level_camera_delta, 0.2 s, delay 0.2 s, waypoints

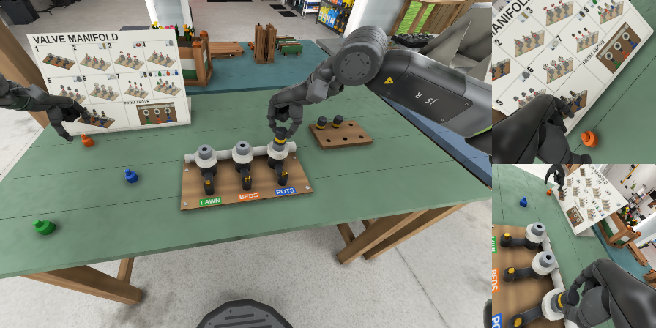R 94 310 390, 0 100 0, -78 0 62, 12, tips 15 28 124, 16 64 125, 6 44 73, -10 41 64, -21 39 58. L -514 380 476, 0 100 0, -10 0 -99, 45, tips 16 -6 125, 15 -88 125, 7 -43 74, -10 -40 66, -21 -40 59. Base. Head -6 41. Camera 443, 1 75 66, 100 -1 0

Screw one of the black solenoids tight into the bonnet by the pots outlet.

R500500500500501500488t503528490i504473489m500500497r500500497l501500497 L500500500500501501499t500501500i500500500m500500500r500500500l500500499 B500500500
